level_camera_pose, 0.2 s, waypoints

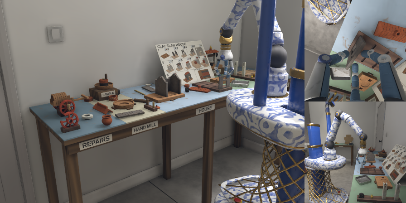R 421 344 1634, 0 100 -1, -59 1 80, 36, tips 0 -26 147, 22 13 147, -22 13 147. Base. Camera 442, -1 29 96, 100 3 0
R605586659500600499441501580036t500500500i500500500m500500500 B500500500

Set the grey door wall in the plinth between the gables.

R605587659500600499441500580036
